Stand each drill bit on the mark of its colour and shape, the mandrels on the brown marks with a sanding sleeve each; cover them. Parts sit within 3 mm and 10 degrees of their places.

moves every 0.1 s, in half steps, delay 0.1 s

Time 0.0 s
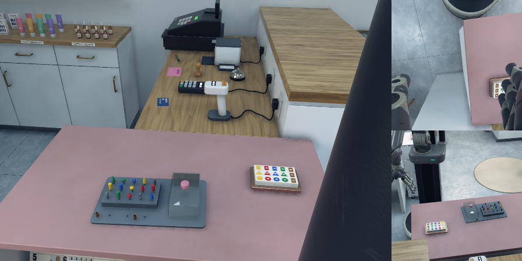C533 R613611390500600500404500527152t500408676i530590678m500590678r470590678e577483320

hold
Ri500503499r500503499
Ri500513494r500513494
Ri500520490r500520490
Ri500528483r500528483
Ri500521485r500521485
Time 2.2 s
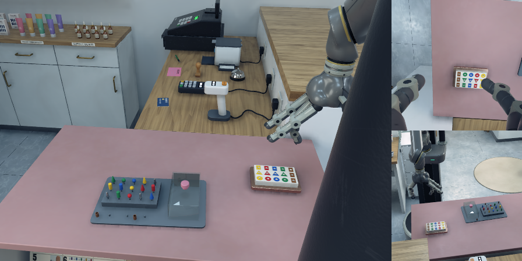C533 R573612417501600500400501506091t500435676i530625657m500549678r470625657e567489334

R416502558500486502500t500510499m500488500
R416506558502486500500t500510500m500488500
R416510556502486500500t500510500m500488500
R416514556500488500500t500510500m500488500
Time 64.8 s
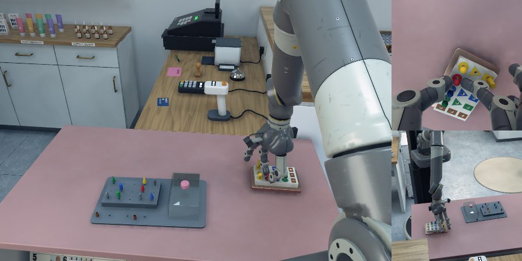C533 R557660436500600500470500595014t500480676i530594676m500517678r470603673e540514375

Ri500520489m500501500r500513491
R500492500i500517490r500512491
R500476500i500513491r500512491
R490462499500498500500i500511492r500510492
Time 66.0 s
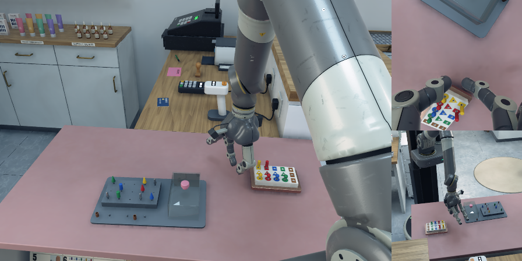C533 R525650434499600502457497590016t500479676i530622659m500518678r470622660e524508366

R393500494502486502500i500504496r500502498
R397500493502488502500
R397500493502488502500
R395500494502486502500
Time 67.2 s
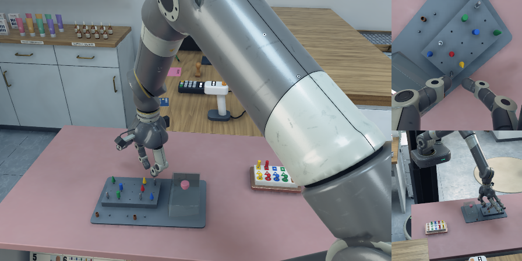C533 R464651431496600505434493575016t500479676i530622659m500518678r470624657e498518359

R490516499
R498512500
hold
hold
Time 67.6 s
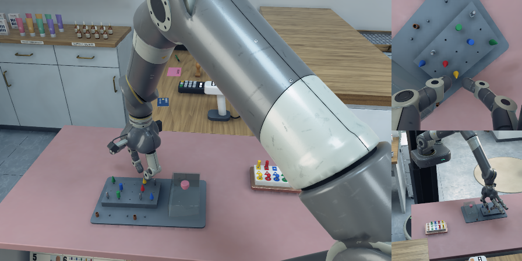C533 R461654431495600505434493575016t500479676i530622659m500518678r470624657e497520360

hold
R500510500
R500520502
R500526502
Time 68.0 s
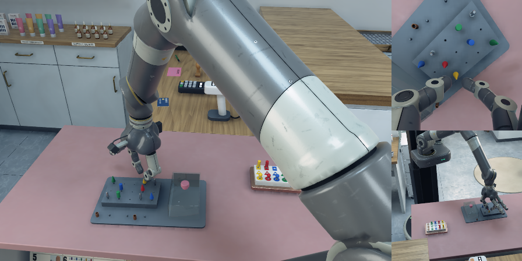C533 R461656431495600506434492575016t500479676i530622659m500518678r470624657e496521361

R500528500
R500522498
R500514500
R502506500
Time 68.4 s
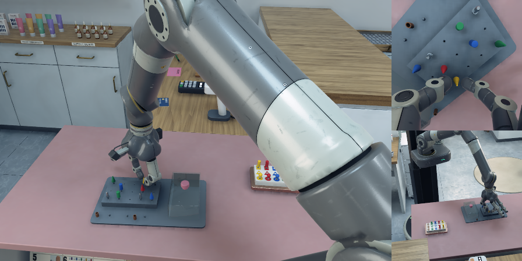C533 R461661431495600506434493575016t500479676i530622659m500518678r470624657e496524362

hold
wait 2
Rt500504500i500502498m500497500
Rm500496500
Rt500504500
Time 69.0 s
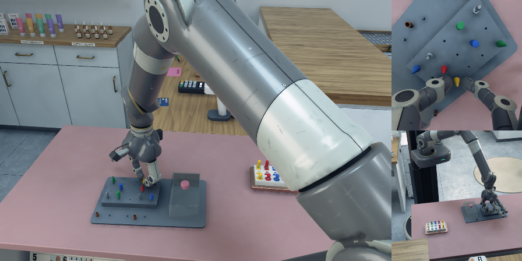C533 R461661431495600506434492575011t500482676i530621660m500516678r470624657e496524362

Rt500504500i500503497m500496500
Rt500504500m500496500
Rt500504500m500496500
Rt500499500m500499500
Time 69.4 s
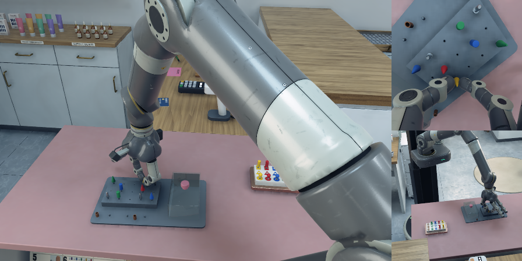C533 R461661431495600506434492575005t500485676i530620661m500513678r470624657e496524362

Rt500502499i500503497m500495498r500498501
Rt500505498i500499500m500491496r500493506
Rt500507497i500495504m500489495r500493506
R500498500t500507497i500494505r500492506
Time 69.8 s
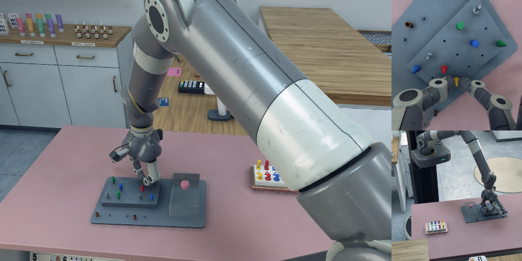C533 R461661431495600506434492575003t500485676i530616665m500512677r470619661e496524362

R500484500t500508497i500495504r500492506
R502466500500498500500t500507497i500496502r500492506
R510446501500494500500i500497502r500492505
R525434505500490500500i500497502r500492505
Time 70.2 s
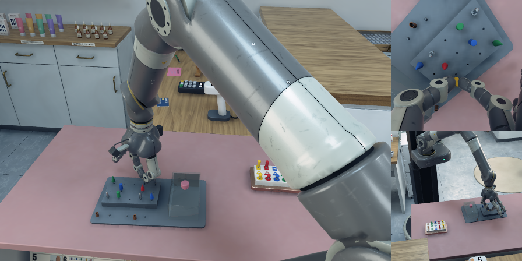C533 R462654431495600506432492573002t500486675i530609669m500512677r470610669e498519360

R555442508498484498500i500494503r500492505
R586460511498480498500i500496502r500492505
R602478515498480500500i500497502r500493504
R604490517500480500500i500495503r500496502
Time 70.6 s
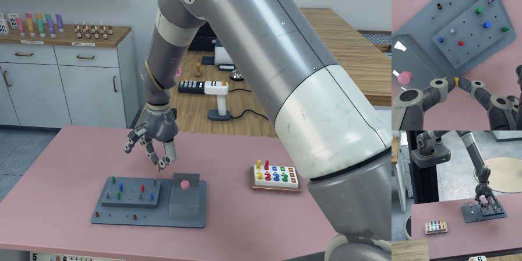C533 R479644433494600505423493563002t500486675i530605672m500512677r470600674e510510361

R604496517500478500500e556482516
R604498515498478500500i500498501r500498500
R606500514498480498500i500499500
R608502514500480498500r500497501
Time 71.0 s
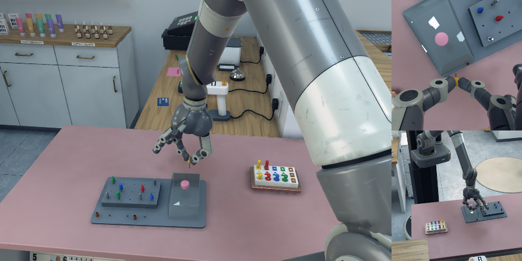C533 R502644436494600503414493550002t500486675i530601674m500512677r470597675e523507365

R606500514500480500500
R604500515500480500500i500497501
R604500517500480500500
R604500517500480500500i500496501
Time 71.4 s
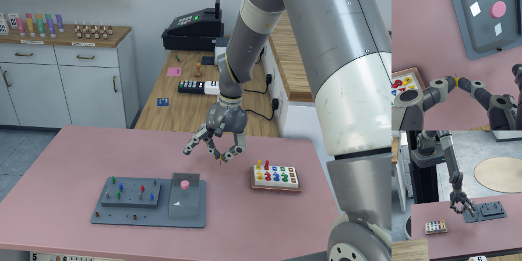C533 R525644440493600503407493535002t500486675i530597675m500512677r470595676e537506368

R600500515500482500500
R594504512500482498500
R580512509500484498500
R563522509500488500500
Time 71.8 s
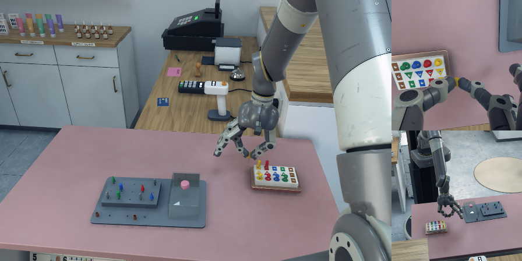C533 R545645442493600502403493522002t500486675i530595676m500512677r470595676e550507371

R541530507500492500500
R520536502500494500500
R504530500
R500520500
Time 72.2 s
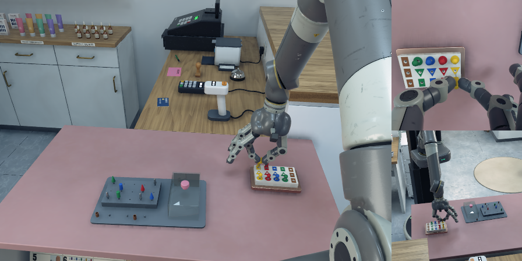C533 R551652443493600501402493517002t500486675i530595676m500512677r470595676e554512374

hold
hold
hold
hold
R500502498
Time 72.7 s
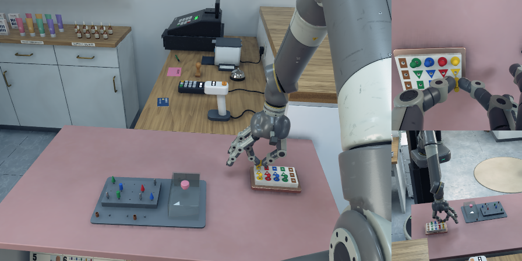C533 R551653443493600501402493517002t500486675i530595676m500512677r470595676e554513375

R500506498
R500510498
R500512500
R500514500
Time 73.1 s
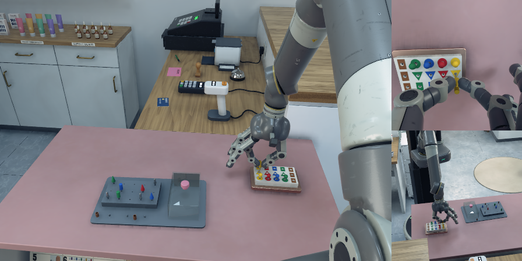C533 R551655443493600501402493517002t500486675i530595676m500512677r470595676e554514375

R500514500
R500514500e493508507
R500512500
hold
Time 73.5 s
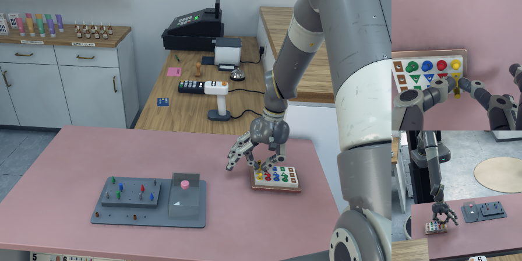C533 R551658443493600501402493517002t500486675i530595676m500512677r470595676e553515377

hold
R500500500
hold
Rt500505498m500492497
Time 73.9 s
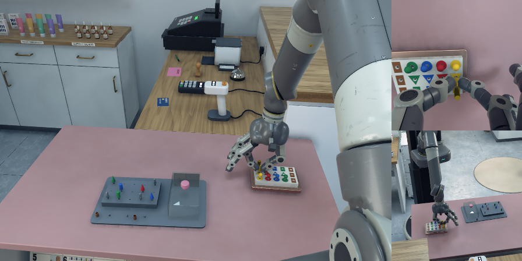C533 R551659443493600501402493517002t500486675i530595676m500512677r470595676e553516377

Rt500502499m500497499
Rt500499500m500501500
Rt500498500m500502500
Rt500497500m500503500
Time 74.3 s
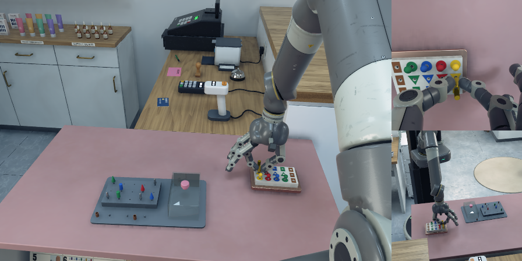C533 R551659443493600501402493517006t500485675i530595676m500513678r470595676e553516377

Rt500497500
Ri500504498r500504498
Rt500498500i500516491m500502500r500515492
R500498500i500520489r500517491
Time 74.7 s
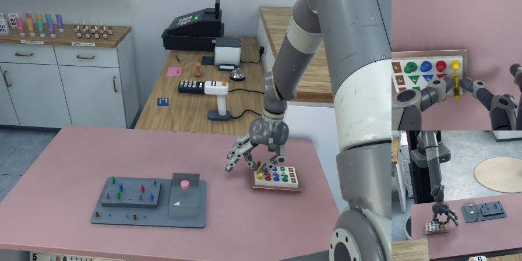C533 R551659443493600501402493517011t500482675i530600673m500516678r470600674e553516377

R500486500i500516490r500516490
R498472498t500499500i500514490r500515489
R481462494500496500500i500510493m500501500r500512490
R459462491500492500500i500507495r500509493
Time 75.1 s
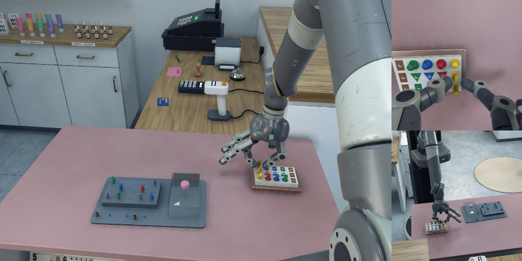C533 R550653443493600501402493516013t500481675i530621660m500517678r470620661e552512374

R430476484500490500500i500504497
R409490480500488500500
R401498479498486500500
R401500479498486500500
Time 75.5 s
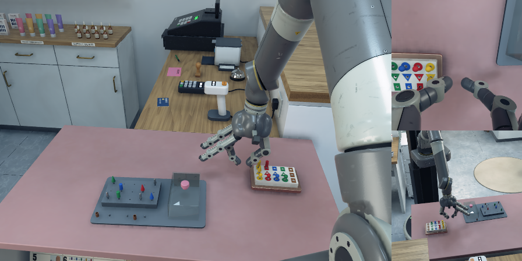C533 R531650439493600501401493507014t500481675i530625657m500517678r470625657e544509372

R401500479500488500500
R401498477500486500500
R401498477500486500500
R401500479500488500500
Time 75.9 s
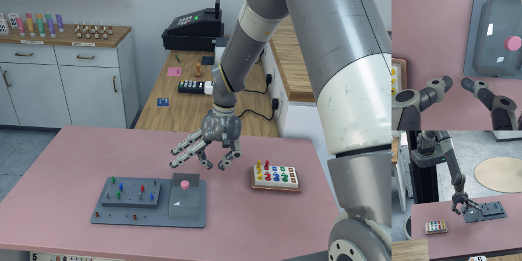C533 R510650434493600500400493497014t500481675i530625657m500517678r470624657e534508370

R401502479500486500500e445506490
R401500477500486500500
R401500477500486500500
R403500479500488500500
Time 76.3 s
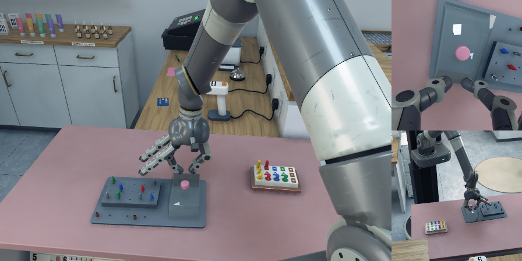C533 R488650429493600499401493487014t500481675i530625657m500517678r470624657e522510368

R409500480500488500500
R415500481500488502500
R426500482500490502500
R438504485500492500500
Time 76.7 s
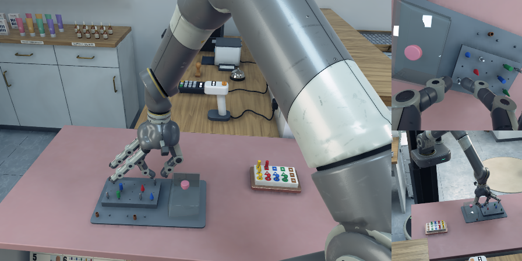C533 R469650425493600498403493478014t500481675i530625657m500517678r470624657e513513366

R451510489500494500500
R465514492500494502500
R483516496
R496514498
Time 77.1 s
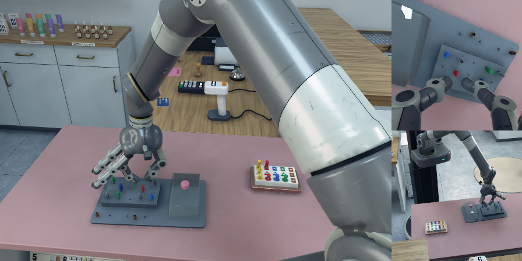C533 R461653423493600498404493474014t500481675i530625657m500518678r470624657e509517366

R500508500
hold
hold
hold
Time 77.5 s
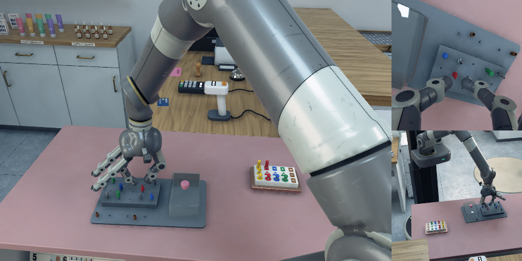C533 R461654423493600498404493474014t500481675i530625657m500518678r470624657e509517367

R502508502
R500518504
R500526502
R500528502502502500500
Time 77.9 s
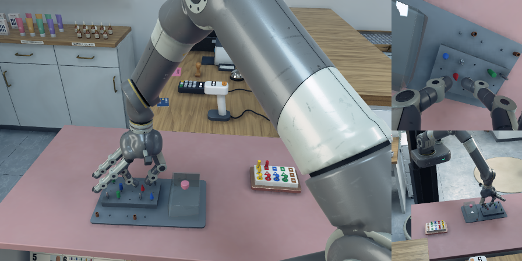C533 R461658423493600498404493474014t500481675i530625657m500518678r470624657e508520368

R500520500
R500514500500500500500
R500506500
hold
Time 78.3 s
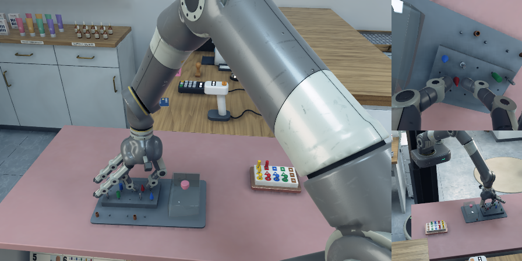C533 R461661423493600498403493475014t500481675i530625657m500518678r470624657e507522369

hold
hold
Rt500503500m500497500
Rt500504500m500496500
Rm500496500
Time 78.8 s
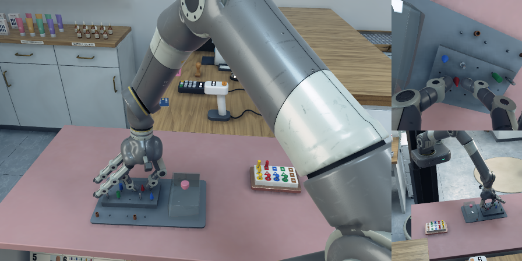C533 R461661423493600498403493475010t500483675i530625657m500515678r470624657e507522369

Rt500504500m500496500
Rt500504500m500496500
Rt500501500m500499500
Rt500501499i500499501m500496498
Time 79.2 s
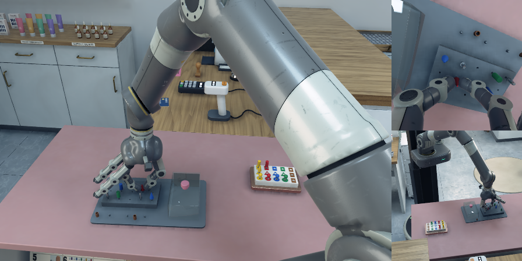C533 R461661423493600498403493475005t500485676i530625657m500513678r470624657e507522369

Rt500504498i500496503m500492496r500497503
R500498500t500507497i500492507m500489495r500492507
R500486500i500492506r500491508
R502468500i500492506r500490508
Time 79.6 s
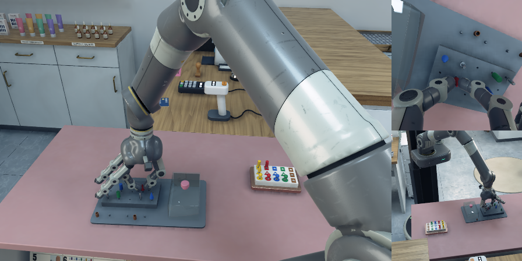C533 R461660423493600498403493475003t500486675i530618663m500512677r470618663e508521369

R510448501500498500500i500492506r500492506
R523436504500496500500i500492505r500494504
R551442510500494500500i500492505r500496503e532460484
R578458515498492498500i500492505r500497502
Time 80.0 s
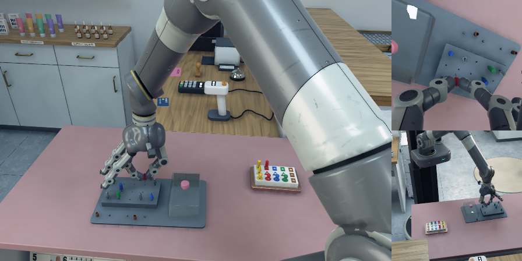C533 R467647424493600499404493472003t500486675i530608670m500512677r470610669e513512365

R597476519498492498500i500492505r500496502
R601488521500492500500i500493504r500499501
R603496521500492500500r500498501
R601500521500492500500r500496502
